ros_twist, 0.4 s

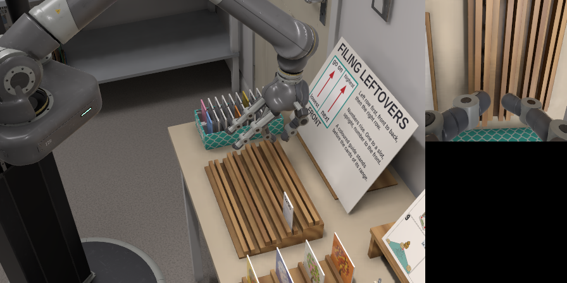R 529 388 960, -8 -9 -99, -65 -75 12, 12, tips 0 -19 176, 30 124 157, 0 16 178, -30 124 158. Base. Camera 1039 -619 1946, -43 61 -67, 84 54 -5

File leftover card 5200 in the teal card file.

twist: {linear: {x: 0.141, y: -0.195, z: 0.018}, angular: {x: 0.01, y: -0.02, z: 0.00}}
gripper: {position: 0.012}
thumb: {thumb_x: 0.000, thumb_y: 0.000, thumb_z: 0.000}
index: {index_x: 0.000, index_y: 0.000, index_z: 0.000}
middle: {middle_x: 0.000, middle_y: 0.000, middle_z: 0.000}
ring: {ring_x: 0.000, ring_y: -0.004, ring_z: 0.003}
cmd_vel: {linear: {x: 0.000, y: 0.000}, angular: {z: 0.000}}
